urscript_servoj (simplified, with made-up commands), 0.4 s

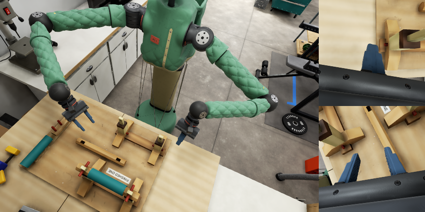R joints 93 48 -97 103 -71 50 -27, 816 -111 181, 14 61 -78, 97 -26 -3, 50. L joints 42 69 -39 130 -122 77 41, 688 353 168, 55 -11 -82, -20 -98 0, 0. Torso joints 861. Base. Camera 1084 326 1018, -54 -15 -83, -41 91 10
right: servoj([1.6284, 0.8440, -1.6950, 1.7979, -1.2416, 0.8693, -0.4762])
right: rq_move(138)
left: servoj([0.7275, 1.2021, -0.6788, 2.2654, -2.1280, 1.3421, 0.7118])
left: rq_move(255)
set_torso([0.861])
set_base([0.000, 0.000, 0.0000])

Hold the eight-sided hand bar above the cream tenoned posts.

right: servoj([1.4785, 0.7472, -1.6266, 1.5710, -1.1026, 0.9668, -0.9247])
left: servoj([0.7271, 1.2037, -0.6780, 2.2672, -2.1271, 1.3417, 0.7126])
set_base([0.000, 0.000, 0.0004])
